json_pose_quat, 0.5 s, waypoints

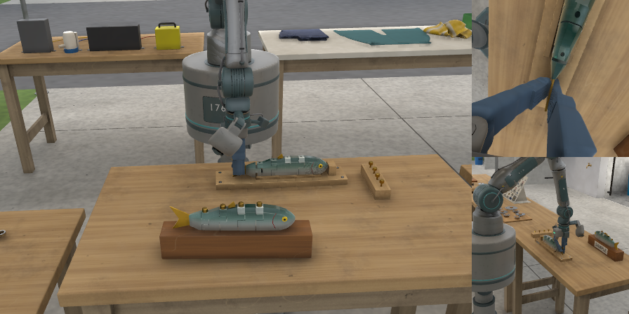R 479 92 41, 0 0 -100, 98 18 0, 2. Base. Camera 1603 261 631, -89 -14 -44, -14 99 -2
{"arm": {"position": [0.479, 0.092, 0.041], "rotation": [0.001, 0.639, 0.769, -0.001], "gripper": 0.002}, "base": [0.000, 0.000, 0.000]}

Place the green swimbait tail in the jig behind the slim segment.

{"arm": {"position": [0.479, 0.096, 0.040], "rotation": [0.002, 0.638, 0.770, -0.002], "gripper": 0.021}}
